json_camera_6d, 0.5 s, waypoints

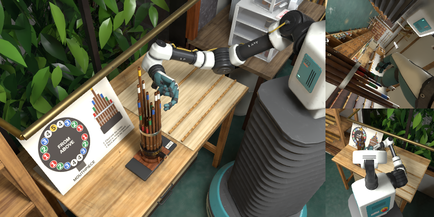R -1 -12 1123, -29 73 -62, 96 22 -19, 13, tips 15 33 125, 24 61 126, 6 61 125, -10 40 66, -22 39 59. Base. Camera 1136, 0 -65 -76
{"arm": {"position": [-0.001, -0.012, 1.123], "rotation": [0.003, 0.650, 0.760, 0.957, 0.218, -0.191], "gripper": 0.013, "thumb": [0.015, 0.033, 0.125], "index": [0.024, 0.061, 0.126], "middle": [0.006, 0.061, 0.125], "ring": [-0.010, 0.040, 0.066], "little": [-0.022, 0.039, 0.059]}, "base": [0.000, 0.000, 0.000]}

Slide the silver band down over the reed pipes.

{"arm": {"position": [-0.009, 0.011, 1.105], "rotation": [-0.003, 0.644, 0.765, 0.952, 0.235, -0.195], "gripper": 0.014, "thumb": [0.015, 0.033, 0.125], "index": [0.024, 0.061, 0.126], "middle": [0.006, 0.060, 0.125], "ring": [-0.010, 0.040, 0.065], "little": [-0.022, 0.039, 0.059]}, "base": [0.000, 0.000, -0.001]}
